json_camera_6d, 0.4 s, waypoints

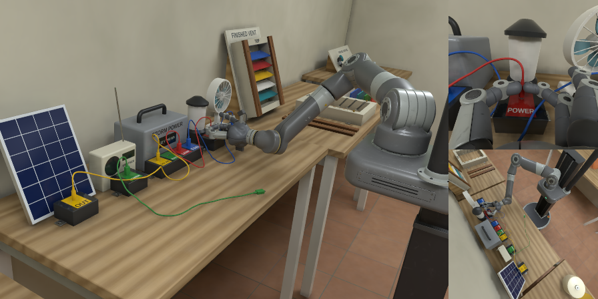R -54 -87 1740, -86 -22 46, 51 -30 81, 2, tips 0 -15 158, 30 96 175, 0 10 161, -30 95 176. Base. Camera 646, 9 -92 -37
{"arm": {"position": [-0.054, -0.087, 1.740], "rotation": [0.040, -0.930, -0.366, 0.507, -0.297, 0.809], "gripper": 0.002, "thumb": [0.000, -0.015, 0.158], "index": [0.030, 0.096, 0.175], "middle": [0.000, 0.010, 0.161], "ring": [-0.030, 0.095, 0.176]}, "base": [0.000, 0.000, 0.000]}

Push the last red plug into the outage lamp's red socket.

{"arm": {"position": [-0.056, -0.076, 1.744], "rotation": [0.037, -0.931, -0.362, 0.507, -0.295, 0.810], "gripper": 0.000, "thumb": [0.000, 0.010, 0.140], "index": [0.030, 0.094, 0.176], "middle": [0.000, -0.028, 0.128], "ring": [-0.030, 0.095, 0.175]}, "base": [0.000, 0.000, 0.000]}
